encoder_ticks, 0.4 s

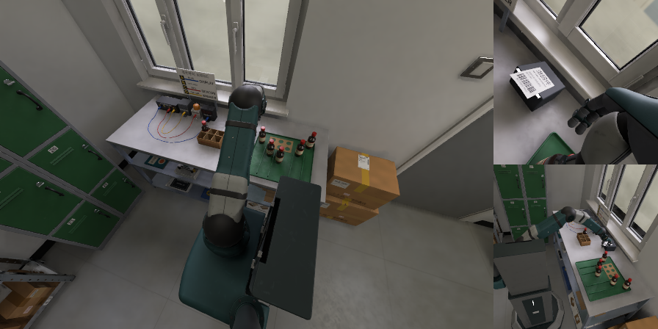R joints 83 52 77 14 0, 160 -696 922, 0 0 -100, 12 -99 0, 42, tips 15 19 124, 24 75 125, 7 75 125. Torso joints 664. Base. Head -72 54. Camera -37 104 1606, 18 -55 -81, -95 -32 0
2993,2643,2925,2204,2052,42,15,19,124,24,75,125,7,75,125,664,0,0,2048,1234,2667

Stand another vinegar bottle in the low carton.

3031,2657,2916,2197,2045,41,15,19,124,24,76,125,7,75,125,664,0,0,2048,1234,2667
